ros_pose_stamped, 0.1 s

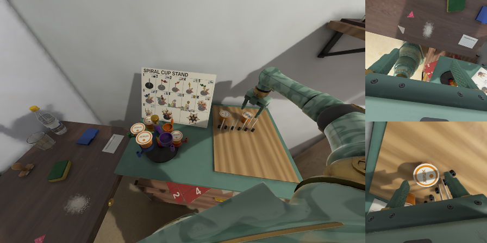R 461 -569 95, 0 0 -100, -96 -27 0, 76. L 361 387 347, 0 0 -100, 89 -45 0, 110. Base. Camera 125 -28 576, 62 -24 -75, -36 -93 0
right_pose: {position: {x: 0.4607, y: -0.5687, z: 0.0949}, orientation: {x: -0.797, y: 0.604, z: -0.001, w: 0.001}}
right_gripper: {position: 0.0761}
left_pose: {position: {x: 0.3610, y: 0.3865, z: 0.3466}, orientation: {x: 0.853, y: 0.522, z: 0.000, w: 0.002}}
left_gripper: {position: 0.1100}
base: {forward: 0.0000, left: 0.0000, turn_left: 0.000}

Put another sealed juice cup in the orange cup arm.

right_pose: {position: {x: 0.4602, y: -0.5690, z: 0.0902}, orientation: {x: -0.797, y: 0.604, z: -0.001, w: 0.001}}
left_pose: {position: {x: 0.3609, y: 0.3866, z: 0.3466}, orientation: {x: 0.853, y: 0.522, z: 0.001, w: 0.002}}
base: {forward: 0.0001, left: 0.0000, turn_left: 0.000}
